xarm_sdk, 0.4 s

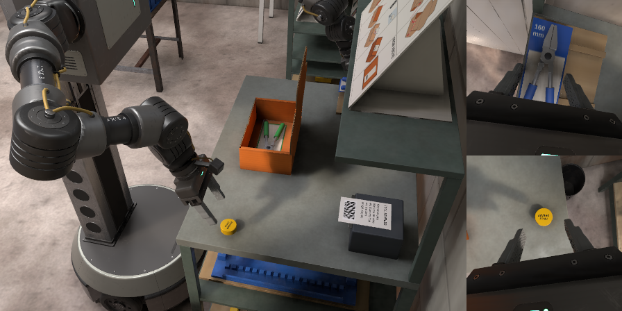R 477 -367 896, 42 2 -91, 4 -100 0, 68. L 801 265 865, 50 0 -87, 0 -100 0, 71. Base. Camera 734 -1055 1725, -21 71 -67, 97 25 -4
right.set_servo_cartesian([476.9, -366.7, 895.8, -179.9, -24.7, 2.2])
right.set_gripper_position(524)
left.set_servo_cartesian([801.3, 265.1, 865.4, 180.0, -29.9, -0.1])
left.set_gripper_position(551)
base.move(0.0, 0.0, 0.0)

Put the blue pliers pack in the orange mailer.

right.set_servo_cartesian([476.2, -366.5, 896.3, -179.9, -24.8, 2.2])
left.set_servo_cartesian([733.1, 226.7, 887.3, 179.9, -30.0, 0.8])
left.set_gripper_position(466)
base.move(0.1, 0.0, 0.0)
